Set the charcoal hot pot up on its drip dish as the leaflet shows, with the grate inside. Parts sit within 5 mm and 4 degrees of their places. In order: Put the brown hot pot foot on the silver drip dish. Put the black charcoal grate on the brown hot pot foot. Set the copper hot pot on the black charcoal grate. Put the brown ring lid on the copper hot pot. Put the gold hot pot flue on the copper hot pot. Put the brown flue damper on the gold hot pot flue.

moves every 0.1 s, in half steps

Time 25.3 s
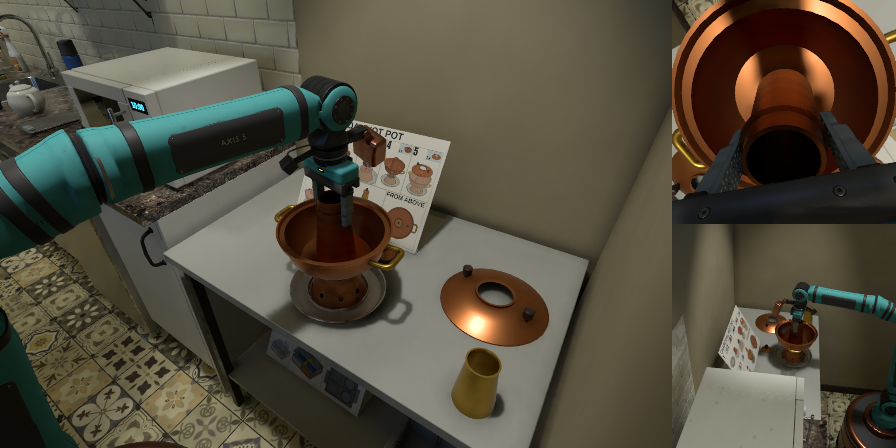C536 R493609415500600500434500575070

hold
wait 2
R499492499
hold
R497492500
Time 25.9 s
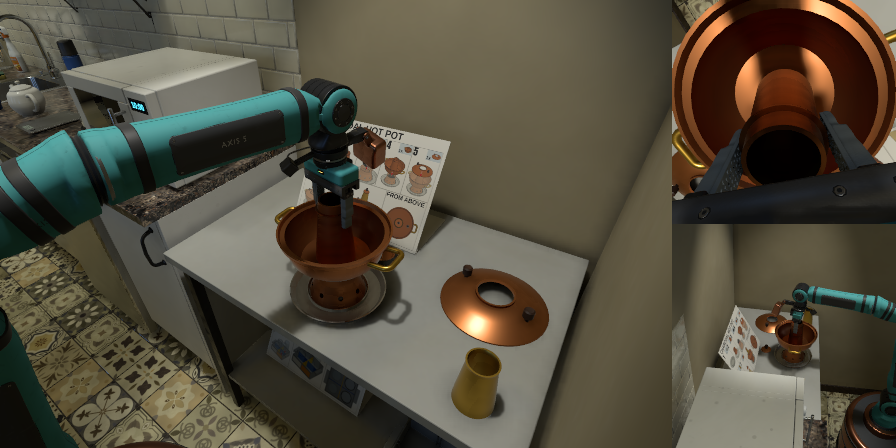C536 R493610415500600500434500575070

hold
hold
hold
R499504499499500499500
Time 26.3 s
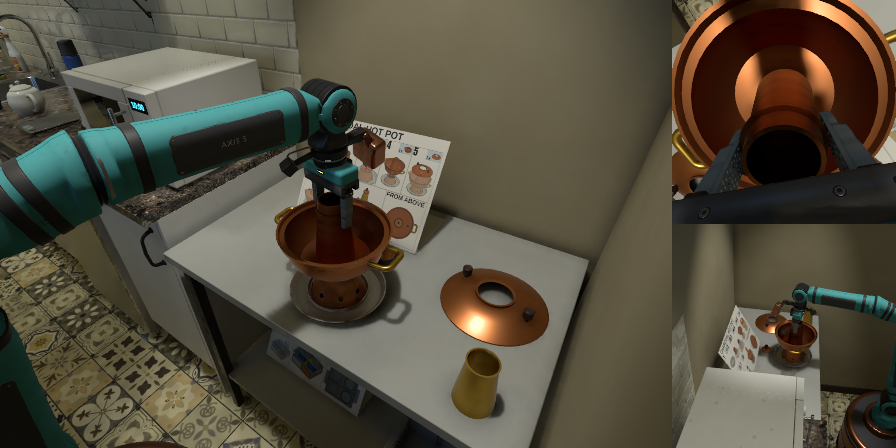C536 R493610415500600500434500575070

R497516497
R497522497
R497516497
R499508499
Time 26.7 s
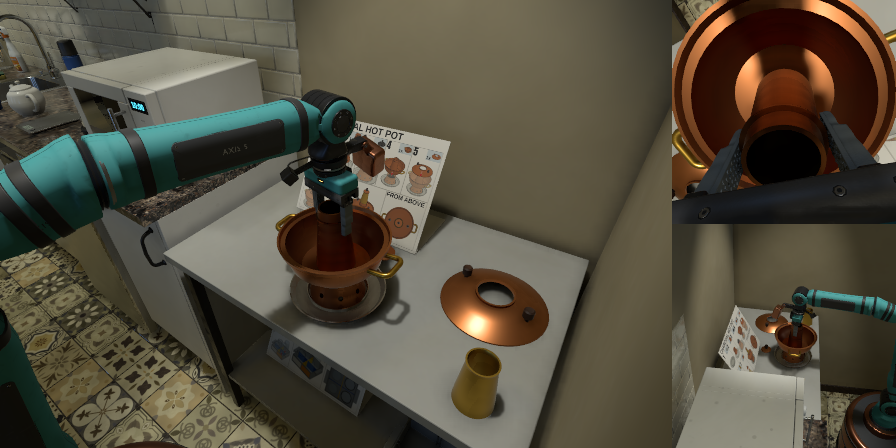C536 R493615415500600499434501575070

R499504499
hold
hold
R499502499500500500525
hold
